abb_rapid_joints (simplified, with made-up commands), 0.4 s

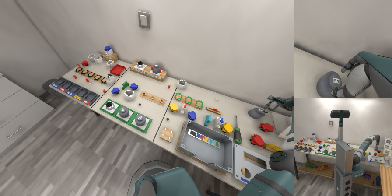R joints -26 60 40 44 0, 757 354 84, 0 0 -100, 90 44 0, 31, tips 15 15 125, 15 79 126, 7 44 74. Torso joints 492. Base. Head 76 55. Camera -43 243 633, 14 56 -82, 97 -24 0
MoveAbsJ [-25.8,59.9,39.5,43.6,-0.1], v10, fine, tool0;
g_MoveTo 31.2;
Set_thumb [15.0,15.1,124.6];
Set_index [15.2,78.7,126.0];
Set_middle [6.5,43.8,73.9];
Set_torso [492.1];
Set_base [0.0,0.0,0.0];
Set_head [76.1,55.0];

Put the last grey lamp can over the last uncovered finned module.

MoveAbsJ [-25.8,60.5,42.1,40.4,-0.1], v60, fine, tool0;
g_MoveTo 31.1;
Set_thumb [15.0,14.6,124.6];
Set_index [15.2,78.6,126.0];
Set_middle [6.5,43.5,73.6];
